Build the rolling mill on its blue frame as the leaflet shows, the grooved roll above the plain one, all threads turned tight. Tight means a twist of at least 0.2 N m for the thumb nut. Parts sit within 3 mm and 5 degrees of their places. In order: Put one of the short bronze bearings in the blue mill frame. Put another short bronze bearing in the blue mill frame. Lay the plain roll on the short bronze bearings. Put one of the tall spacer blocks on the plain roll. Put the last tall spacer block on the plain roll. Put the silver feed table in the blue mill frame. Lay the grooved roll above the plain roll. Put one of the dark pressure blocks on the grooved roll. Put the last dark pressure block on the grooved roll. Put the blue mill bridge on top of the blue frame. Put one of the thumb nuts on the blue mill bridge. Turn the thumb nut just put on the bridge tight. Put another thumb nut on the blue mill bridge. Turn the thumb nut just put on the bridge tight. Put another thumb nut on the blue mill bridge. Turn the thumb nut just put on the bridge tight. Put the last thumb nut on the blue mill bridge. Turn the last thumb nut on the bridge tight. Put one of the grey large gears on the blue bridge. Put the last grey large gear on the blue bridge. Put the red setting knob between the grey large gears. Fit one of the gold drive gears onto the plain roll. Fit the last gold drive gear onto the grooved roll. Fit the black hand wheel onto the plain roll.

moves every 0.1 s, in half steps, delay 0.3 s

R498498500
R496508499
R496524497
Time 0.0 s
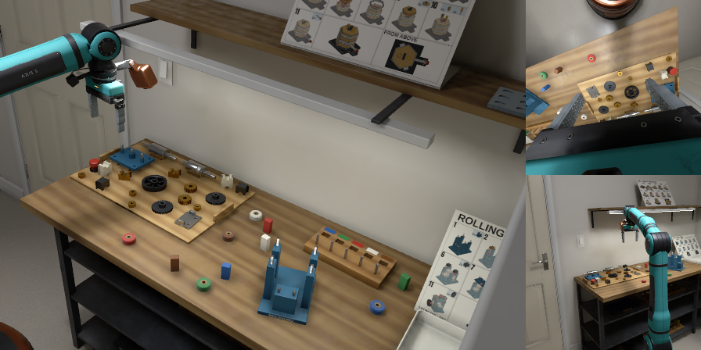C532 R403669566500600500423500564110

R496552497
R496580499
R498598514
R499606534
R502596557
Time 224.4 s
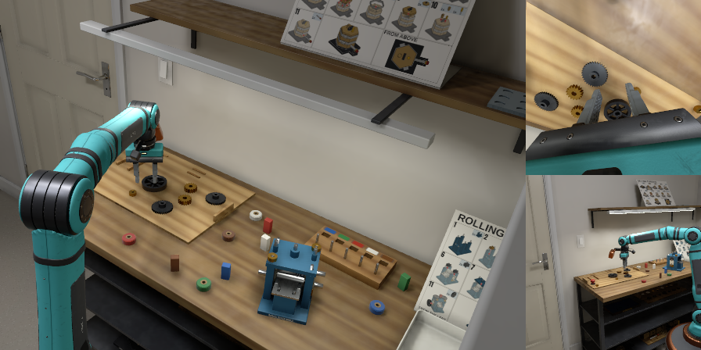C532 R421730589501600499402501481043

R484544516502484502500
R495526503
R498510500
hold
hold
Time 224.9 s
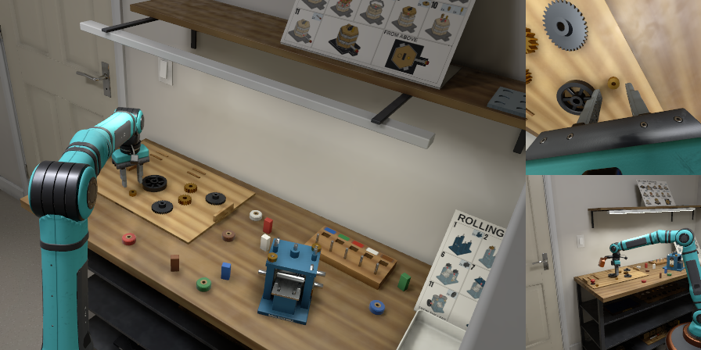C532 R409743601500600499419500442043

hold
hold
hold
R503496496
R503496494
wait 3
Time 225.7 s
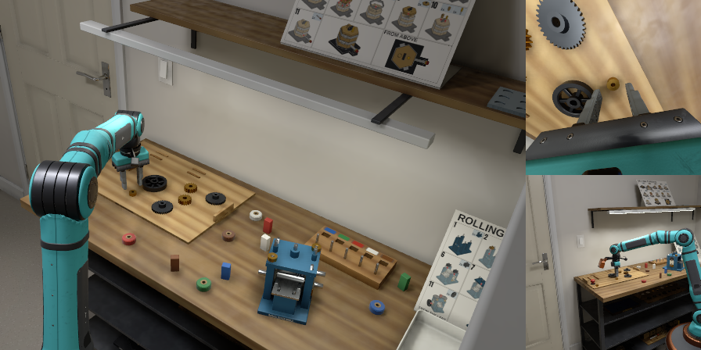C532 R409744601500600500419500442043

R500516498500498500500
R500534498500496500500
R500544498
R500538500
R498524498
R498512498500498500460
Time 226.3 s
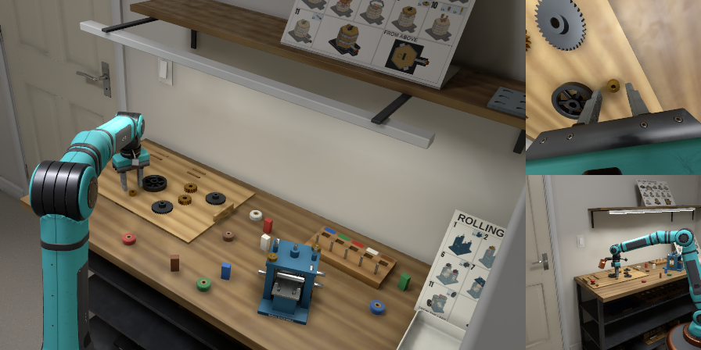C532 R409746601500600500419500441043

R500502498500500500460
R500498498500500500469
hold
R500494498
R500480498
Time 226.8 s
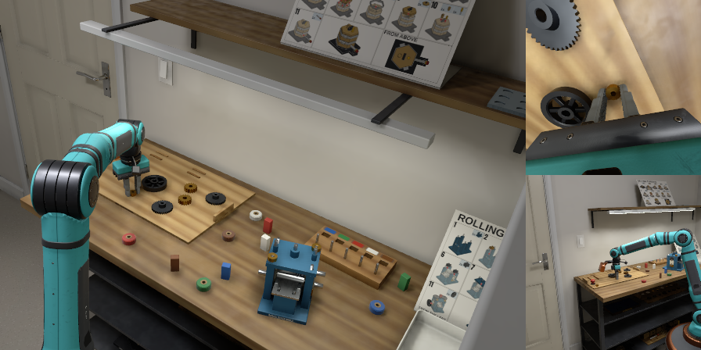C532 R409752601500600499420500440025

R503460496
R518434485502498500500
R541416470502496500500
R575414446500488500500
R602422426500478500500
R620436413500470500500
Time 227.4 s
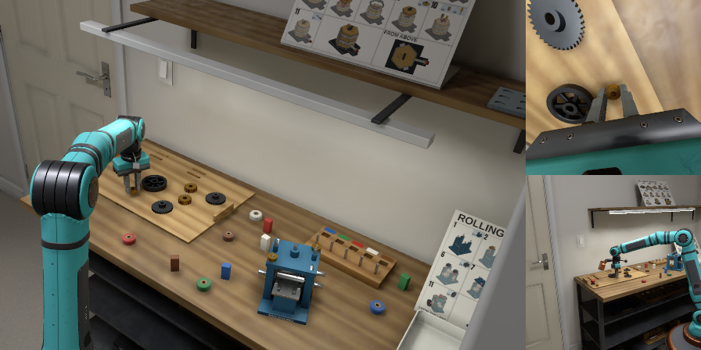C532 R409747601500600500420500440024

R629442406500464498500
R632446404500462498500
R632450402498460498500
R632450400498460498500
R632450400498460498500
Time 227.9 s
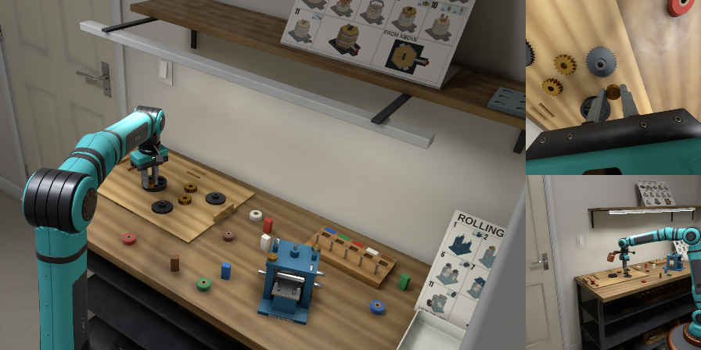C532 R429732587499600501430500428024

R632450400498462498500
R632450400498462500500
R632450400498460500500
R632450400498460498500
R632452400498458498500
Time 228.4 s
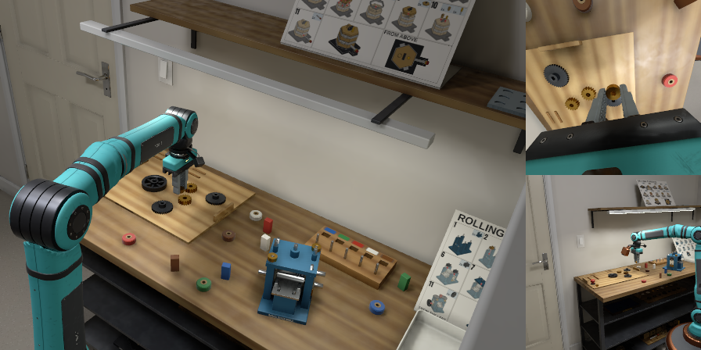C532 R456723568500600501453500412024

R630454398498458498500
R631456396498458498500
R629458392498458498500
R627460392498456498500
R626460389498454498500
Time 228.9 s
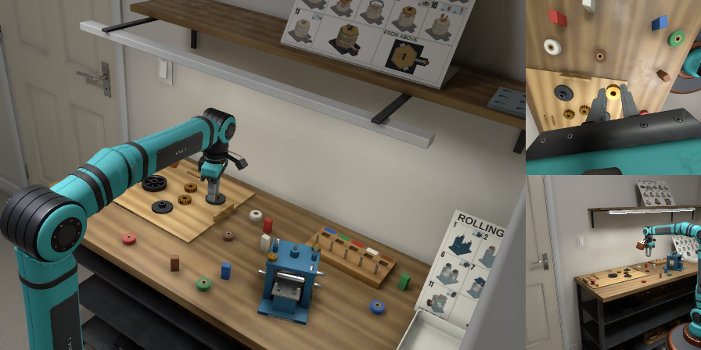C532 R483713549499600500480500402024

R626462389498454498500
R624466389498454498500
R614470398498458498500
R598480411498462500500
R568500439498474498500
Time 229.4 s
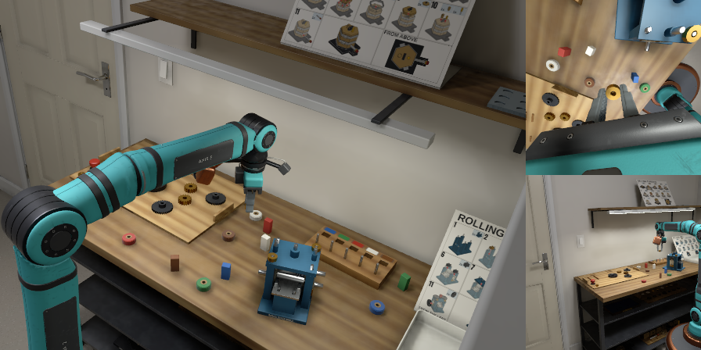C532 R509705527500600501512501401024

R538522465
R514524486
hold
hold
hold
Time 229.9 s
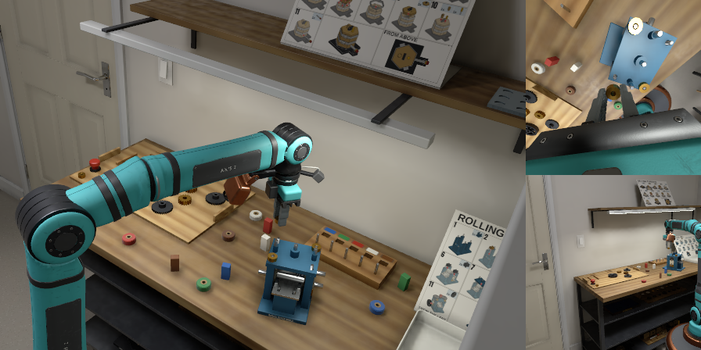C532 R527703511500600501535501406024

hold
hold
R498498500
R496498501
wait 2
R498498500
hold
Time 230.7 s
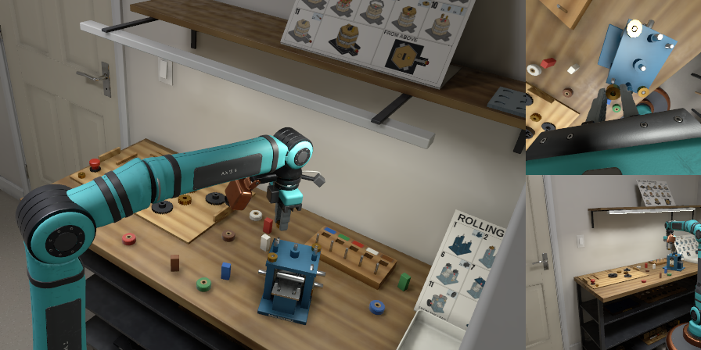C532 R528705511500600500535500406024

hold
R498510500
R496524497
R496540497
R496548497
R498544500
R498532500
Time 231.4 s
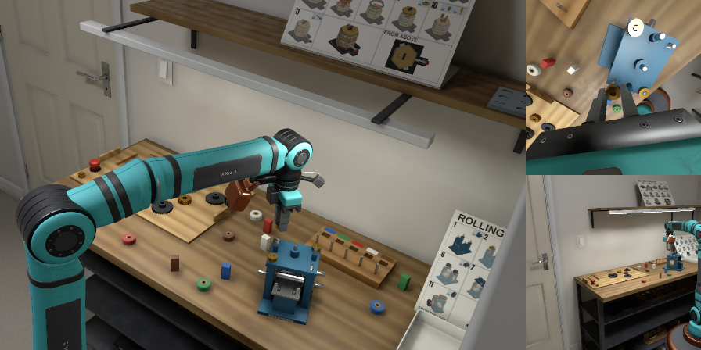C532 R528707511500600500535500406024

R498524500
R498518500
R498512500
hold
R498500500500498500500
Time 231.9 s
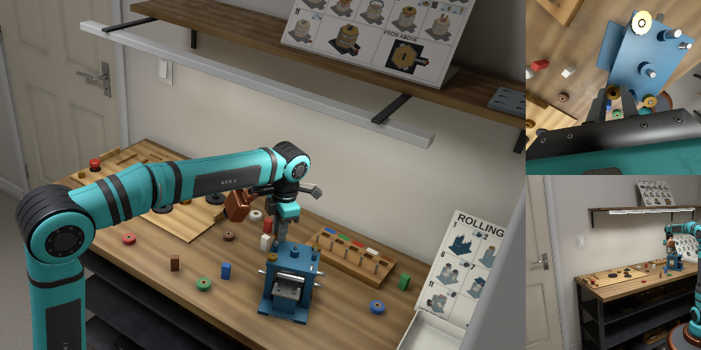C532 R528715511500600500535500406024

hold
hold
R498498500500500500500
R498498500500524500500
R498498500500568500500
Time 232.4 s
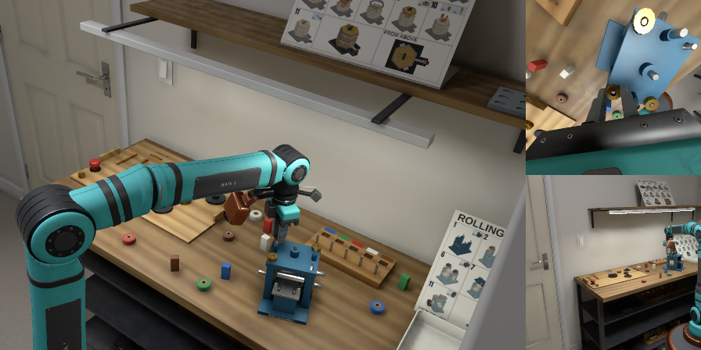C532 R528717511500600500536500407024

R498498500500608500500
R498500500500632500500
R498500500500640500500
R498500500500644500500
R498500498500644500500
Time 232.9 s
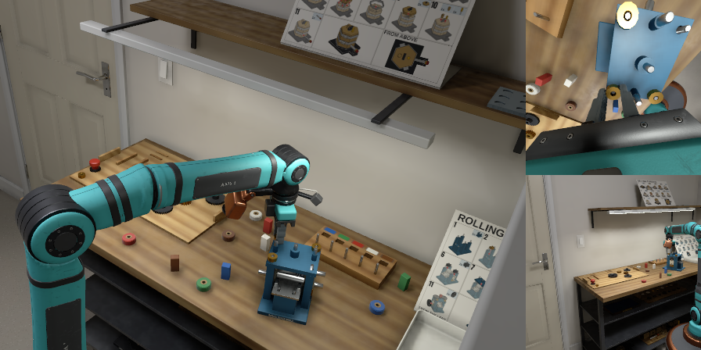C532 R528717511500600500507500400024

R498500498500644500500
R498500498500642500500
R498500498500644500500
R498500498500644500500
R498500498500644500500
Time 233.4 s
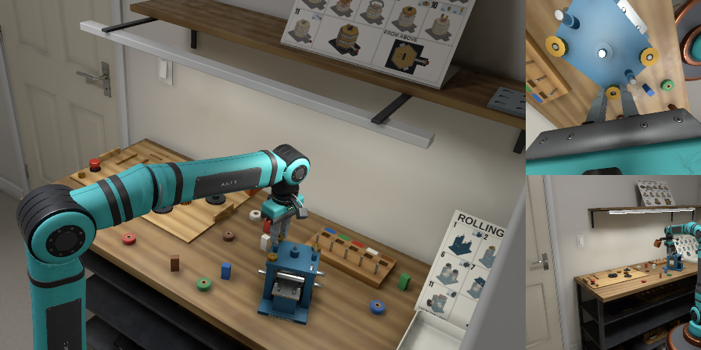C532 R528717511500600500419500441024

R498500498500642500500
R496500497500642500500
R496500497500644500500
R496500497500644500500
R496500497500644500500
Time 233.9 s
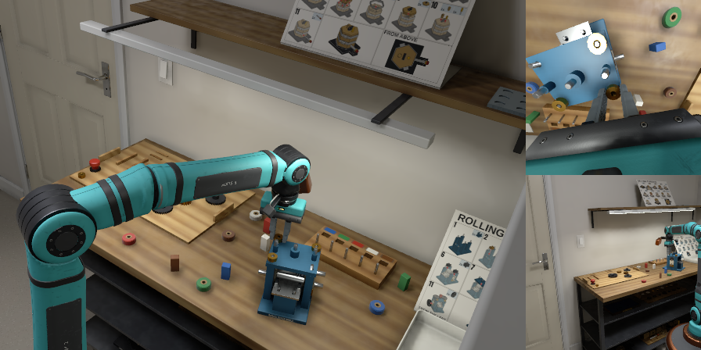C532 R528717511500600500407500538024

R496500497500644500500
R496500499500644500500
R496500499500644500500
R496500499500642500500
R496500499500642500500
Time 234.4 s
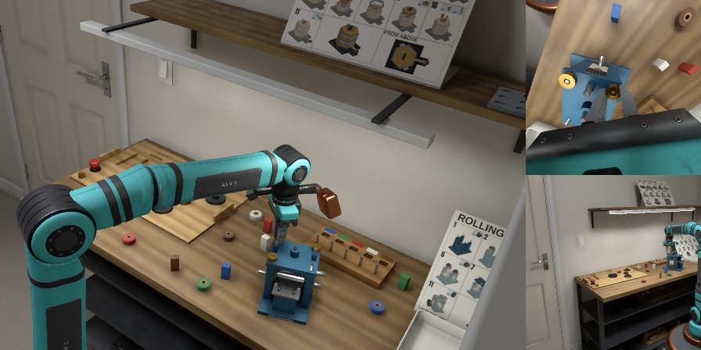C532 R528717511500600500484500599024

R496500499500644500500
R496500499500644500500
R496500499500644502500
R498500500500644502500
R498500500500632502500
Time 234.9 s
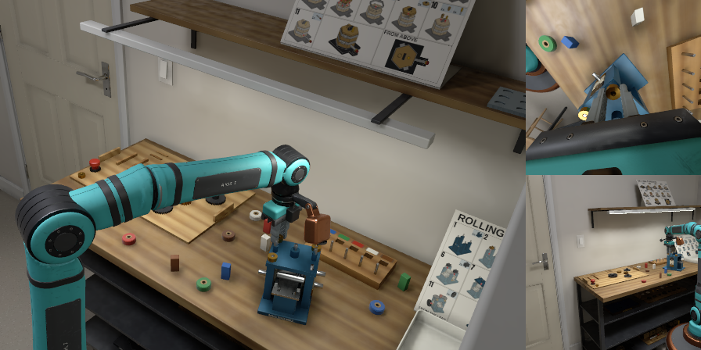C532 R528717511500600500576500565024

R498500500500594500500
hold
hold
hold
hold
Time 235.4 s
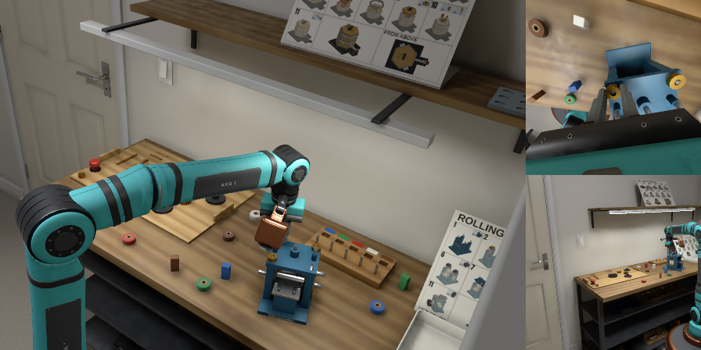C532 R528717511500600500597500477024

R498498500500492500510
R498500500500454500506
R498500500500408500500
R496498499500374500500
R496496497500360500500
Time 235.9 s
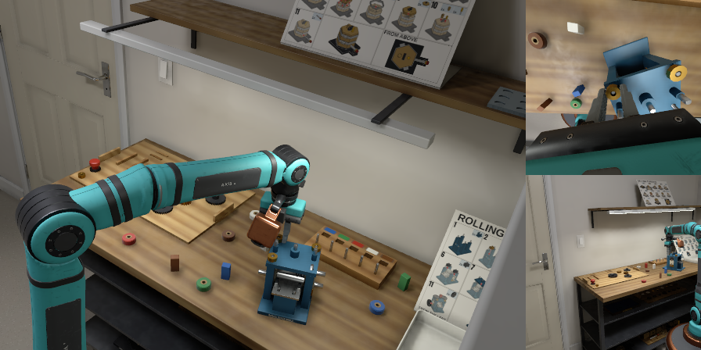C532 R528717511500600500595500469025

R498496500500356500500
R498496500500354500500
R498498500500354500500
R498498498500354500500
R498498498502354498500
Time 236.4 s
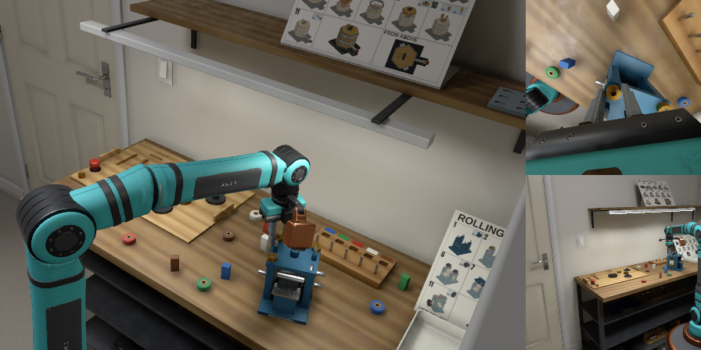C532 R527717511500600500588500547030

R498498500502354498500
R498498500502354498500
R498498500500354500500
R498498498500354500500
R498496498500354500500
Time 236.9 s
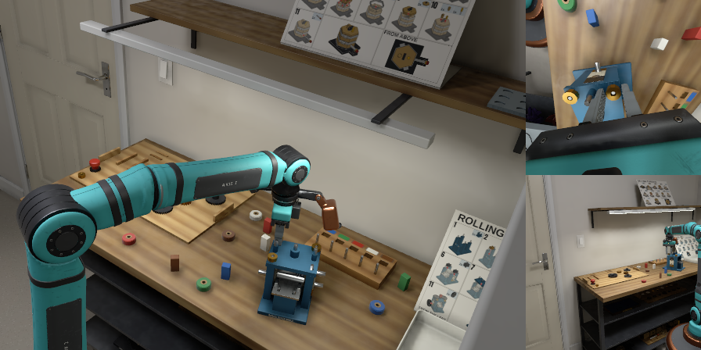C532 R528717511500600500504500600030

R496496497500354500500
R496496499500354500500
R498498500500354500500
R498498500502354500500
R498498500502354500500
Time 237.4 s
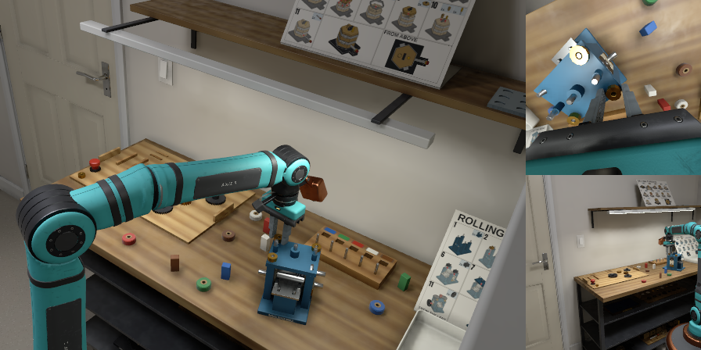C532 R528717511500600500416500554030

R498498500500354502500
R498498500500354500500
R500498500500354500500
R498498498500354500500
R498498498498354500500
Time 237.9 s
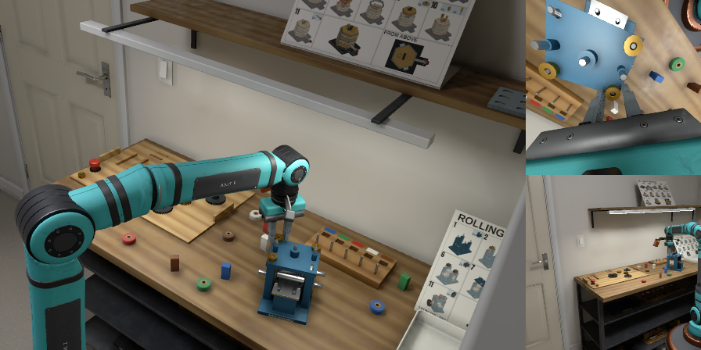C532 R527717511500600500411500455030

R498498500498356500500
R498498500498390500500
R498496500500438500486
R498498500500510500500
R498498500500574500500
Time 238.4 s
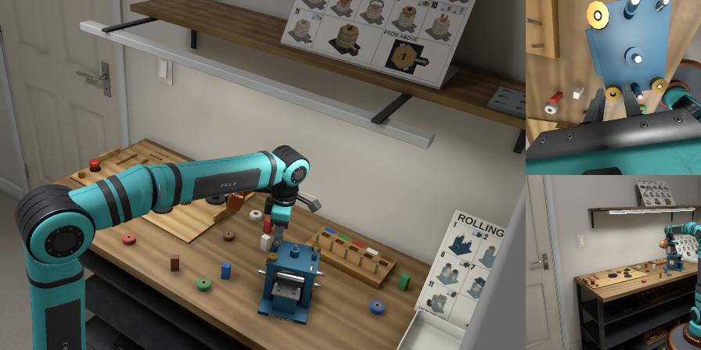C532 R528717511500600500494500400030

R498498500500618500500
R498498500500638500500
R498498500500642500500
R498498498500644500500
R498498498500644500500
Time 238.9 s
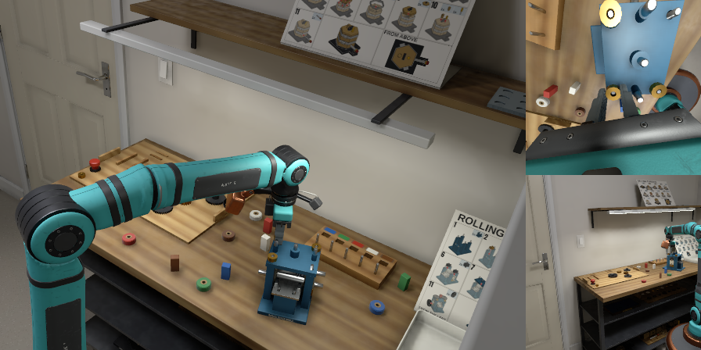C532 R528717511500600500487500401024

R498498498502644500500
R498498498500644500500
R498498498500642500500
R498498498500642500500
R498498498500644500500
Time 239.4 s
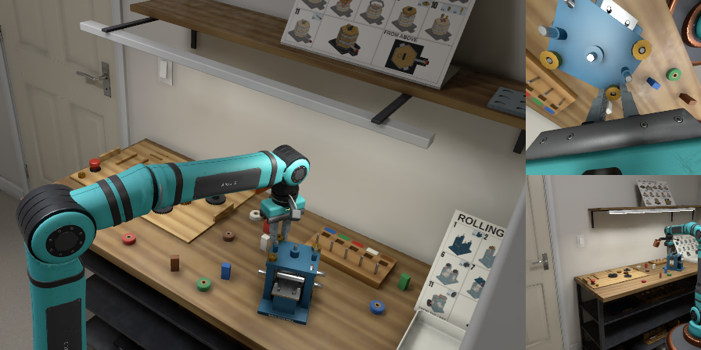C532 R528717511500600500409500459024

R496498497500644500500
R496498497500644500500
R496498497500644500500
R496498497500644500500
R496498499500644500500
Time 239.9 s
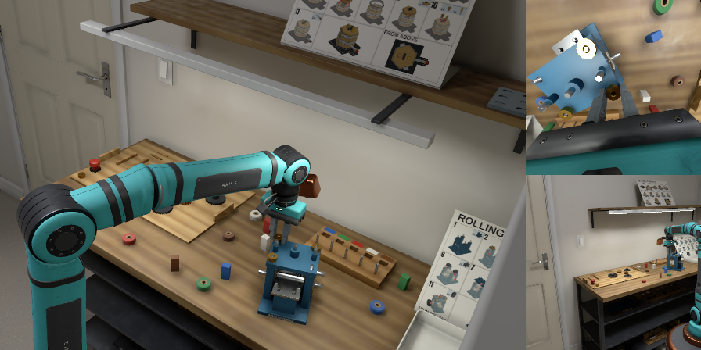C532 R528717511500600500417500556024

R496498499500642500500
R496498499500642500500
R496498499500642500500
R496498499500644500500
R496498499500644500500
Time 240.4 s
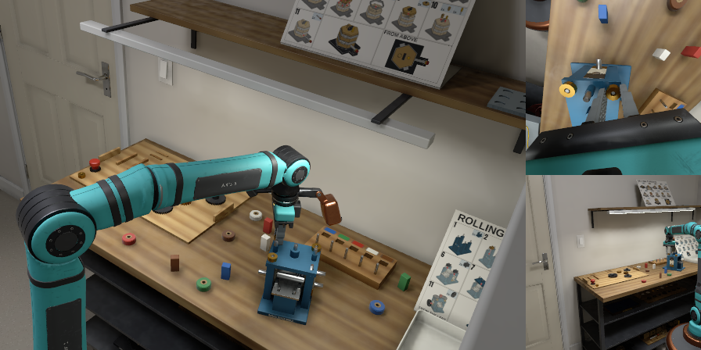C532 R528718511500600500505500600024

R496498499500644500500
R498498500500642500500
R498498500500616500500
R498498500500572500500
hold
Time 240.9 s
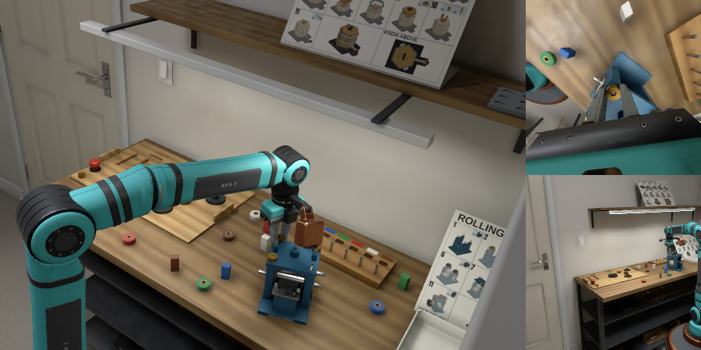C532 R528718511500600500588500548024

hold
hold
hold
R498498500500454500510
R498498500500408500506
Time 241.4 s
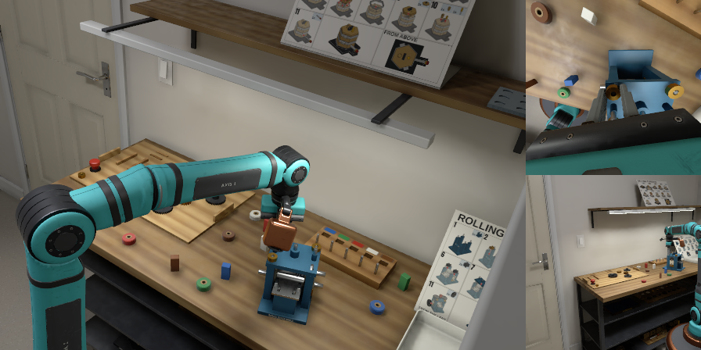C532 R528718511500600500600500499024

R498498500500372500500
R496496499500360500500
R496496497500358500500
R496498497500356500500
R498498498500356498500
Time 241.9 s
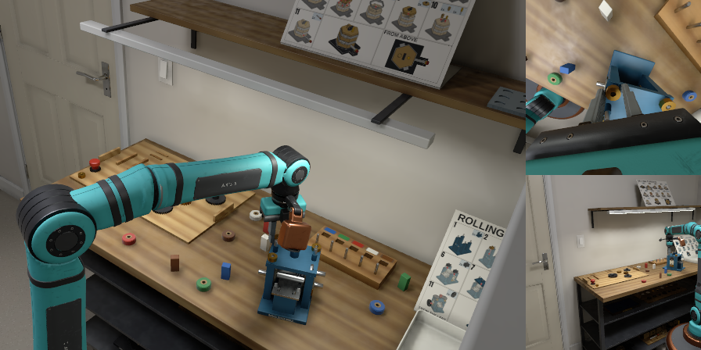C532 R528718511500600500593500537030

R498498500500356498500
R498496500502356498500
R498498500502356500500
R498498500500356500500
R498498500500356500500
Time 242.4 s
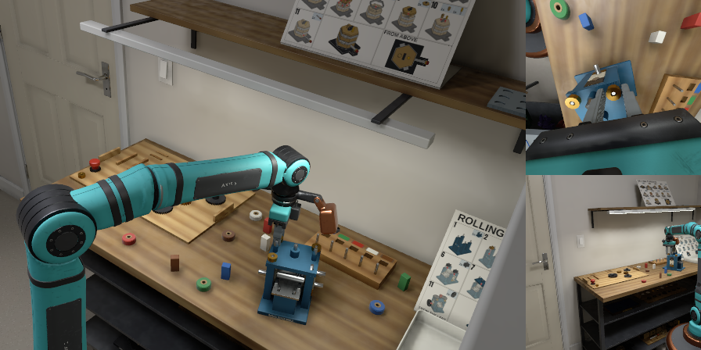C532 R528718511500600500517500598030

R498498500500356500500
R498496498502356500500
R498498498502356500500
R498498498500356500500
R498498500500356500500
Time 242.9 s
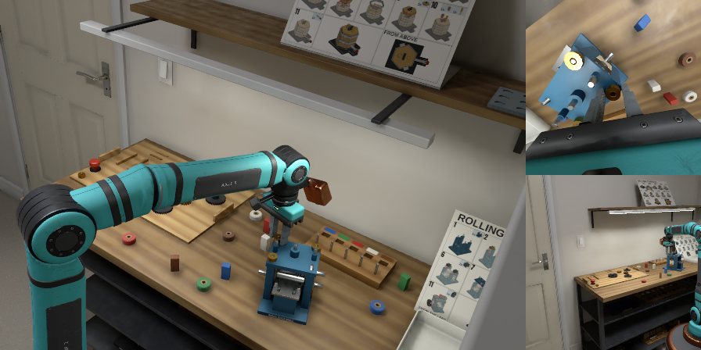C532 R528718511500600499425500566030

R498498500500356500500
R498496500500356500500
R498498500500356500500
R498498500500356500500
R498498500500356502500
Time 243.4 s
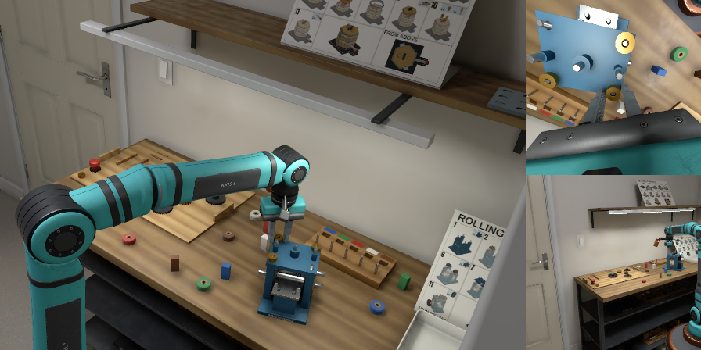C532 R528718511500600500405500470030

R498498498500362502500
R498496498498398500500
R498498500498448500486
R498498500500518500500
R498498500500580500500
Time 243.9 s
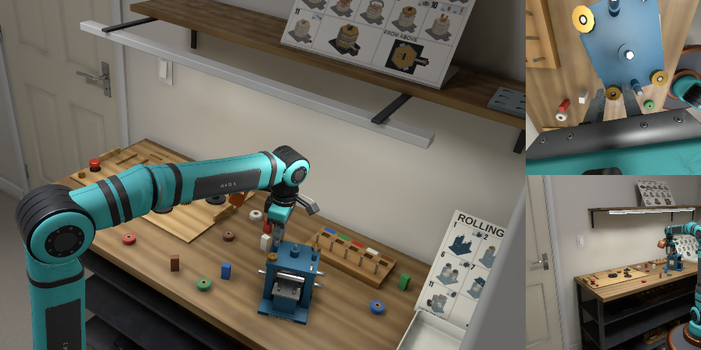C532 R527718511500600500476500403030

R498498500500620500500
R498498500500638500500
R498498498500642500500
R498498498500642500500
R498498498500644500500
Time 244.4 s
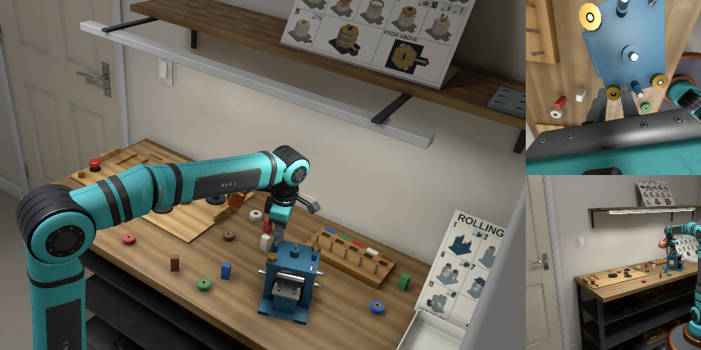C532 R528718511500600500465500406024

R498498498500644500500
R498498498500644500500
R498498498500644500500
R498498498500644500500
R496498497500642500500
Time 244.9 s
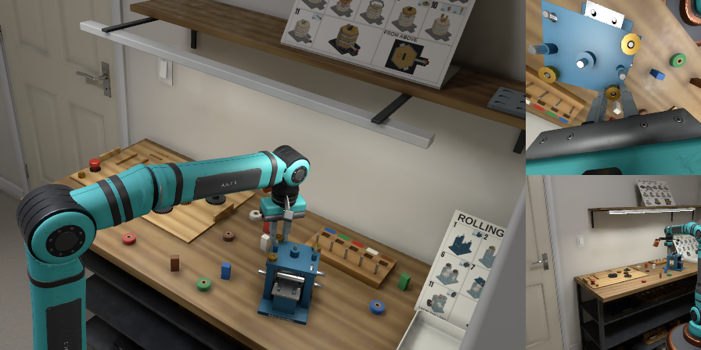C532 R528718511500600500402500480024

R496498497500642500500
R496498497500642500500
R496498499500644500500
R496498499500644500500
R496498499500644500500
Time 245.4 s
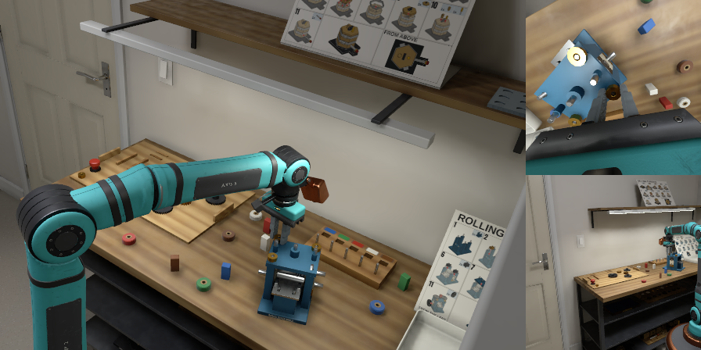C532 R528718511500600500432500573024

R496498499500644500500
R496498499500644500500
R496498499500644500500
R496498499500642500500
R498498500500642500500
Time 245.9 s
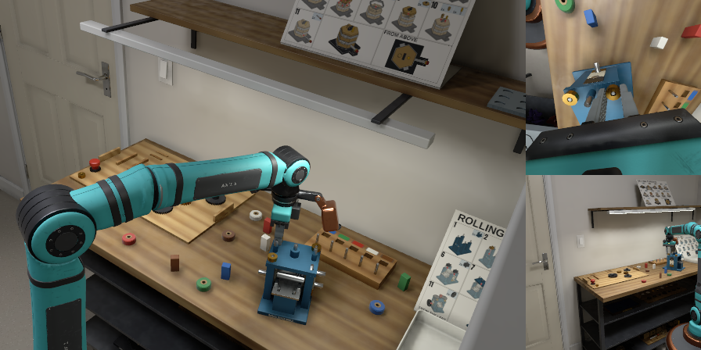C532 R528718511500600500527500596024

R498498500500644500500
R498498500500644500500
R498498500500644500500
R498498500500644500500
R498498500500618500500
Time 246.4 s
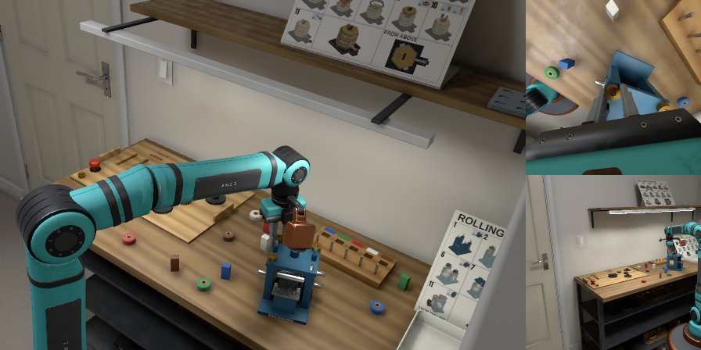C532 R528718511500600500596500528024

R498498500500576500500
hold
hold
hold
hold
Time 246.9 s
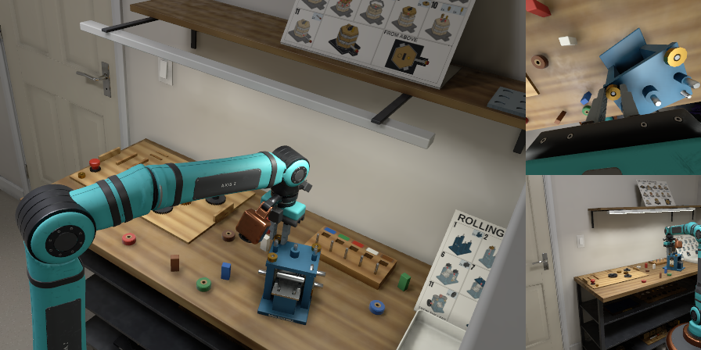C532 R528718511500600500581500442024

R498498500500454500510
R498498500500406500506
R498498500500370500500
R498498500500358500500
R496498497500354500500
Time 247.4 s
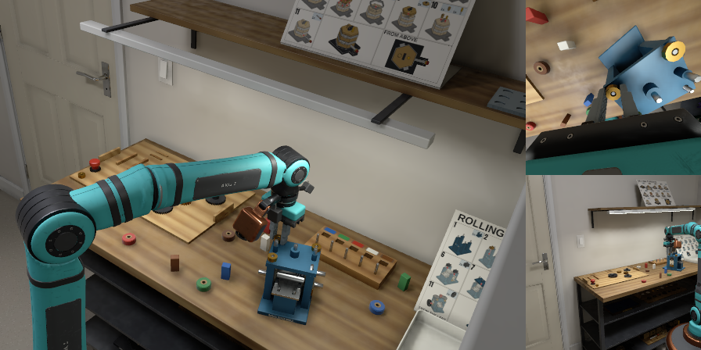C532 R528718511500600500581500442028

R498498498500352500500
R498496498500352498500
R498496500500354498500
R496498499500354498500
R496498499500354498500
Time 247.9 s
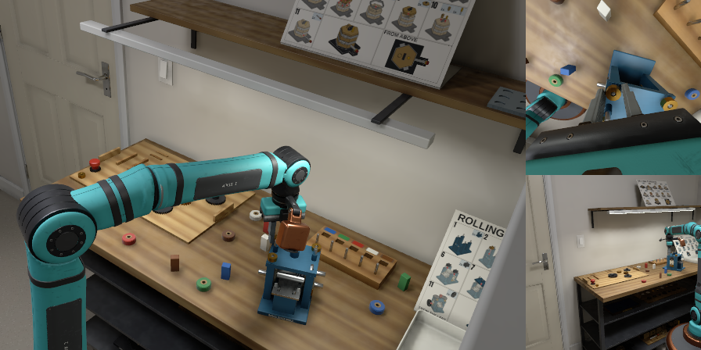C532 R528718511499600500594501534030

R498498500500352500500
R498496500500352500500
R498498500500354500500
R498498498502354500500
R498498498502354500500
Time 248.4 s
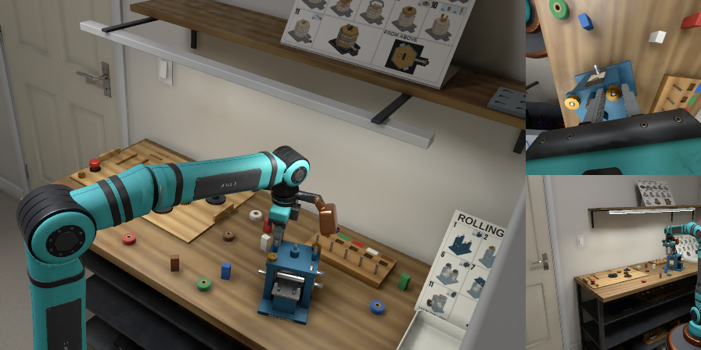C532 R527718511500600500517500599030

R498498498502352500500
R498498500502352500500
R498498500500354500500
R498496500500354500500
R498496500500354500500
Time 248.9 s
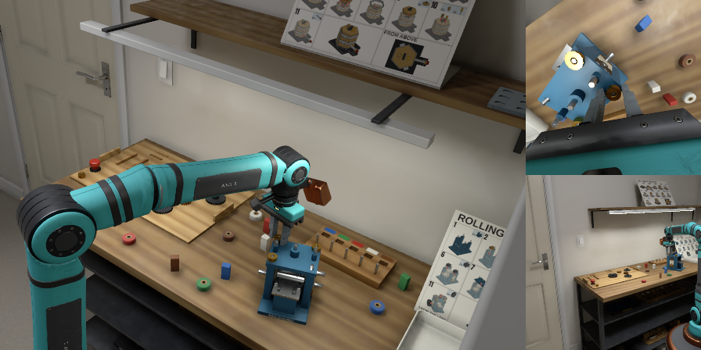C532 R528718511500600500423500564030

R498496500500352500500
R498498500500352500500
R498498500500354500500
R498498498500354502500
R498498498500356502500
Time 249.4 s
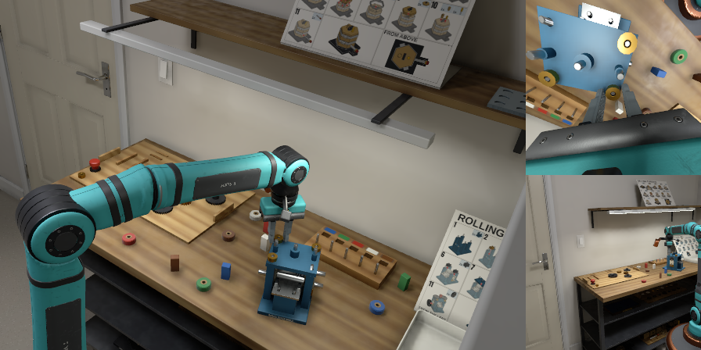C532 R527718511500600500406500466030

R498498500500390502500
R498498500500438500486
R498498500500512500500
R498498500500574500500
R498498498500618500500
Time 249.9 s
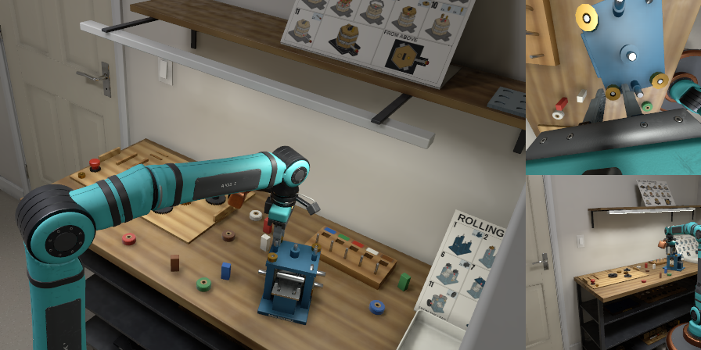C532 R527718511500600500478500402030

R498498498500636500500
R498498498500642500500
R498498498500644500500
R498498498500644500500
R498498498500644500500
